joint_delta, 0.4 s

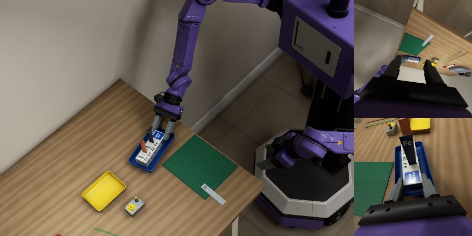R joints 118 23 14 95 150 -22 -1, 654 -214 31, 71 31 -63, 39 -92 0, 45. L joints 124 68 60 115 -46 -60 -12, 509 181 219, 27 -56 -78, 91 42 2, 60. Torso joints 777. Camera 1125 720 1547, -30 -51 -81, -80 60 -8

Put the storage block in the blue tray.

R502495497501511498500512 L500499500499500500500500
